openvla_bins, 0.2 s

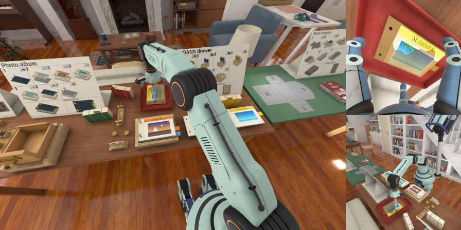R -112 -152 746, 1 57 82, -9 -82 57, 142, tips 0 -90 142, 78 45 142, -78 45 142. Base. Head -10 55. Camera 1421, 0 -57 -82

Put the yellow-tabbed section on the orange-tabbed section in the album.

128 115 108 127 128 129 255 128 128 128 128 128 128 128 128 128 128 128 128 128 128
